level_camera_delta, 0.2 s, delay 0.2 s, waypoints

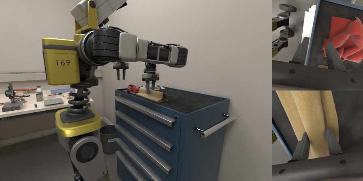R 97 178 849, 0 100 0, 83 0 56, 32. L -116 108 1007, 0 100 0, 83 0 56, 35. Base. Camera 614, 0 20 98, 100 0 0

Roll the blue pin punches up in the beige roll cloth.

R540420520500500500496 L500499499500500500500 B500500500
